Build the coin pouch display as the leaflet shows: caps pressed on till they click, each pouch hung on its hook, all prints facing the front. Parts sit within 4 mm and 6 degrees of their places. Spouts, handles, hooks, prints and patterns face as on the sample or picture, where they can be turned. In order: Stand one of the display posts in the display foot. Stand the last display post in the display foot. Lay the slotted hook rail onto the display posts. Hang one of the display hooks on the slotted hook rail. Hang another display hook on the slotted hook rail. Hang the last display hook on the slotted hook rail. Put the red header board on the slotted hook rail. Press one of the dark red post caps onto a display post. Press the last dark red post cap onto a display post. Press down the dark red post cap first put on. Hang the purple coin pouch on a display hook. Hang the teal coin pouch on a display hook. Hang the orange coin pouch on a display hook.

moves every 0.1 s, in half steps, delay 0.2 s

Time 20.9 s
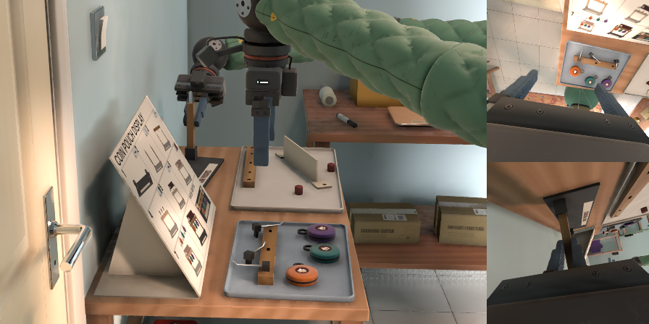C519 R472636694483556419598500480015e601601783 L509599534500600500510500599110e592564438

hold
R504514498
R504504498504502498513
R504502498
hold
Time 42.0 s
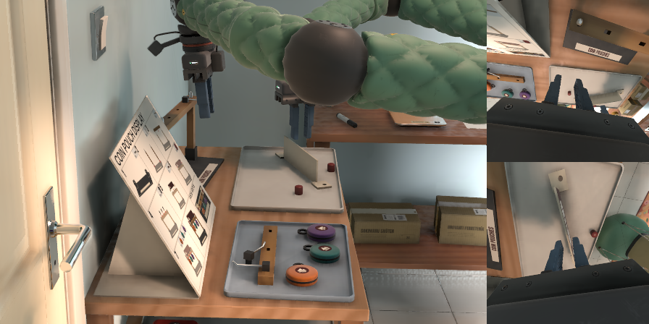C519 R533638677500600500594500533020e602571783 L485616631512599499516499599026e536562517

L534526392497496490500e520536427
L534524396498496492500e522528433
L534526394498496492500e526530430
L534526394499498490500e528532432
L534528394499498490500e530534434
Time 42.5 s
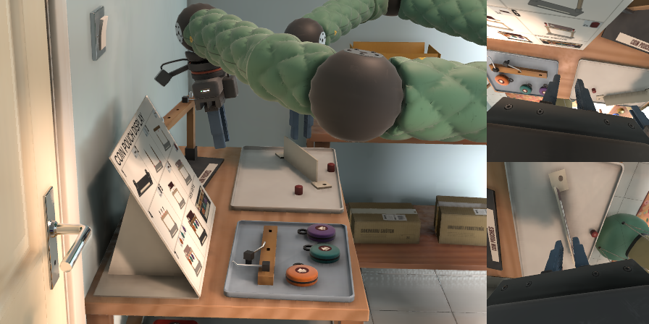C519 R533639677500600500594500533020e602571783 L493623604519598498513499599030e544567492

L534528396500498492500e532534436
L534530396498496492500e536532436
L534532396498496492500e539532438
L534532398497498490500e537530446
L534532400499498490500
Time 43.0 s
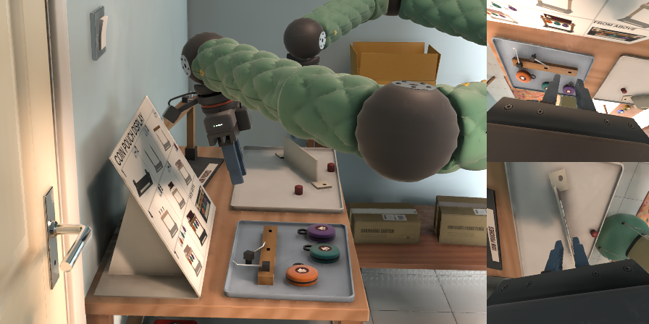C519 R533639677500600500594500533020e602571783 L501630577526596498511499599030e556572470

L532536400500498492500
L531536402498498492500
L529536412498498494500
L526536428498498494500e525520475
L517530453
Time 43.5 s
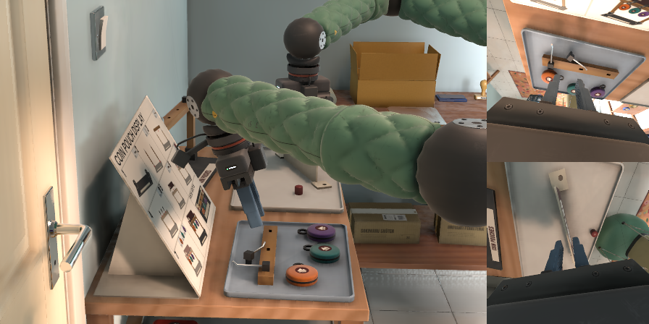C519 R533638676500600500594500533020e602571783 L509639553533594498509499600030e570579454

L509520473
L503512490
hold
L502500502
hold
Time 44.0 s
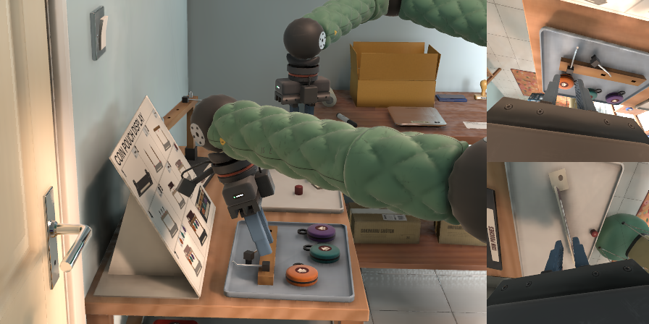C519 R533639676500600500594500533020e602571783 L511644545535594497508500600030e575580449

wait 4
L502500504
L502500506
hold
hold
L502498500
hold
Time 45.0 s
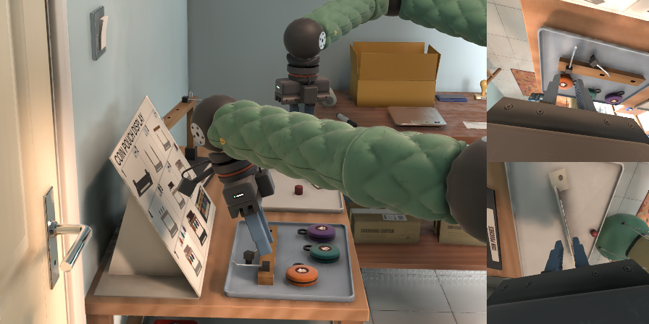C519 R533639676500600500594500533020e602571783 L511644546535594497508500600030e574580450

L502504500
L502512500
L502524500
L502532502
L502534502
L502526500
L502514500
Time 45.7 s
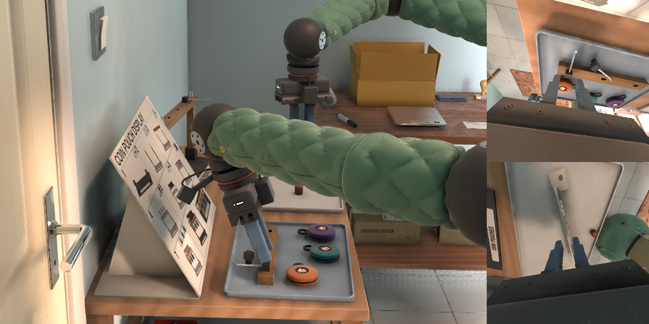C519 R533639676500600500594500533020e602571783 L511649546535594497508500600030e574582450

hold
hold
L502500502500500500470
hold
hold
hold
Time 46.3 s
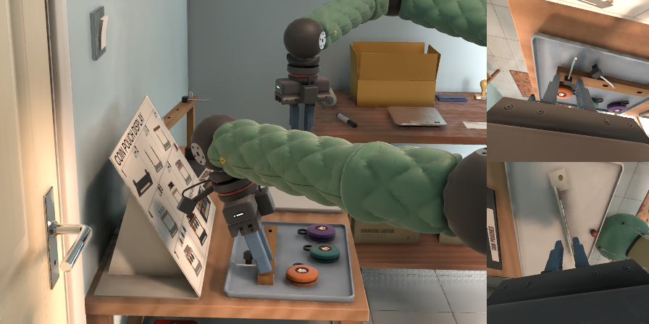C519 R533638676500600500594500533020e602571783 L511652546535594497508500600030e574583450

hold
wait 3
L502488500
L502478500
L500466502
L500458506502502502500e479490519
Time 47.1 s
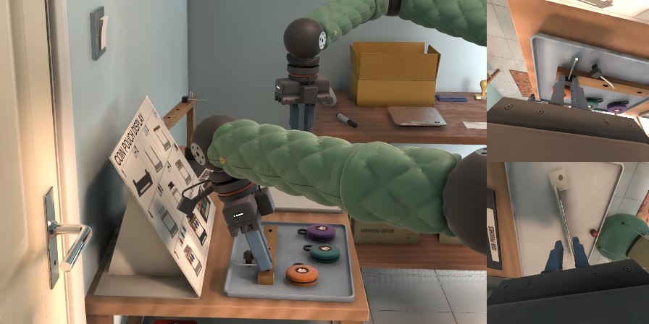C519 R533639676500600500594500533020e602571783 L511651546535594497508500600013e574583450

L495454520504510502500e473486526
L490456533508520504500e464488534
L486466543510528505500
L484466543512534507500
L486476545512536507500
